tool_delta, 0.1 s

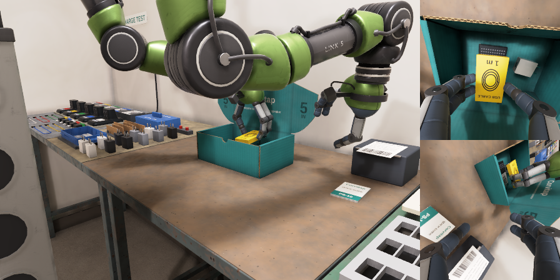R 273 158 676, -22 71 67, -22 -71 67, 69, tips 0 -44 146, 12 43 147, -12 43 146. L 117 209 845, 11 99 2, -69 6 73, 45, tips 0 31 145, 12 -31 146, -12 -31 146. Base. Camera 299, -1 26 97, 100 3 0

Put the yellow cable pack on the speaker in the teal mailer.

R500500500500500500501t500500500i500500500m500500500 L504499541493510500485t500491498i500508499m500508499
